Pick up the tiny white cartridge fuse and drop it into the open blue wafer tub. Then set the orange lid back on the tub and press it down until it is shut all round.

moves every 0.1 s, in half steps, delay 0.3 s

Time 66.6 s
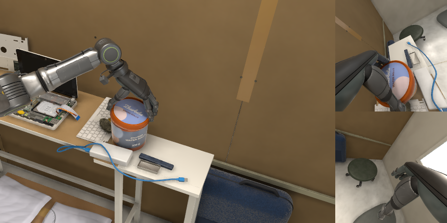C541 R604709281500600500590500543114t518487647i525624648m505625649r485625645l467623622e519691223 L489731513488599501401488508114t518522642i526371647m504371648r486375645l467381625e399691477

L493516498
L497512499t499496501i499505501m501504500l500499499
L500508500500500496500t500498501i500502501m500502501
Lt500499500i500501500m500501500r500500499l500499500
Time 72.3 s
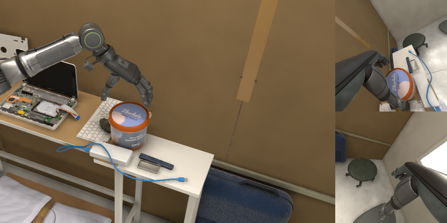C541 R604708281500600500590500543114t518487647i525624648m505625649r485625645l467623622e519691223 L483713508498600500400498508114t519516645i525372645m505370647r485371642l467374621e383682483

Ll500498498
Ll499498499
hold
Ll499497498
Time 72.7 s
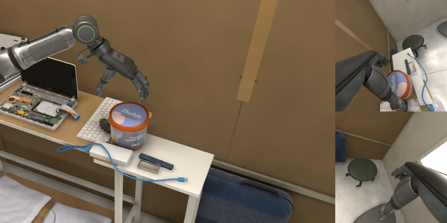C541 R604709281500600500590500543114t518487647i525624648m505625649r485625645l467623622e519691223 L480706504498600499400498508114t518518645i525371645m505371647r485370642l468376622e379678485

Ll499497498
hold
hold
hold
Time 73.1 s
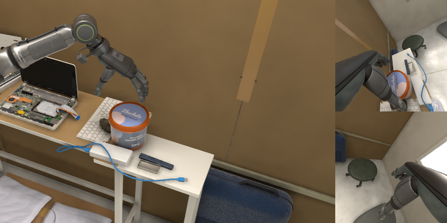C541 R604709281500600500590500543114t518487647i525624648m505625649r485625645l467623622e519691223 L480705504498600499400498508114t518518645i525371645m505371647r485370642l467375621e379678485

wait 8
Ll500499499
hold
hold
hold
Ll500498498
